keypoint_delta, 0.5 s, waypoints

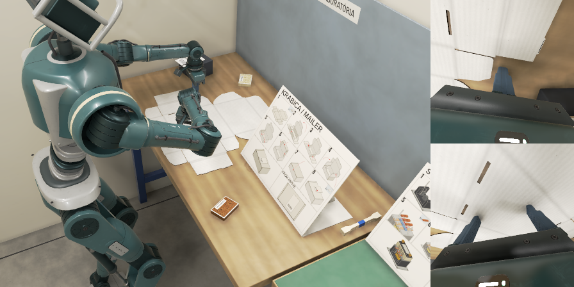R -68 1119 1383, 9 95 28, -96 0 29, 100. L -75 1123 1656, 0 100 2, -38 -2 92, 0. Base. Camera 1136, 1 65 76, 100 -1 0

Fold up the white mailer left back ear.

R501509501504500497496500500 L507490484500500499500500499 B500500500
